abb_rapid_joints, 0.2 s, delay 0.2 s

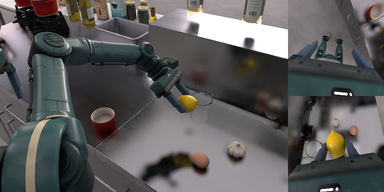R joints 104 -14 121 80 21 57 91, 430 -517 144, -39 -58 -72, -82 57 -1, 54. L joints 120 16 -91 101 -60 92 -94, 353 -3 303, 0 0 -100, 0 -100 0, 110. Torso joints 465. Camera -226 -360 689, 80 -3 -60, -9 -99 -7
T_ROB_R: MoveAbsJ [104.2,-14.0,120.5,80.0,20.9,57.2,90.9], vmax, fine, tool0;
T_ROB_R: g_MoveTo 54.3;
T_ROB_L: MoveAbsJ [120.4,15.9,-90.9,101.2,-59.9,91.5,-94.4], vmax, fine, tool0;
T_ROB_L: g_MoveTo 110.0;
Set_torso [464.5];

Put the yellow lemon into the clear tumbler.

T_ROB_R: MoveAbsJ [94.2,-14.1,111.7,69.4,12.7,58.1,94.3], vmax, fine, tool0;
T_ROB_R: g_MoveTo 49.0;
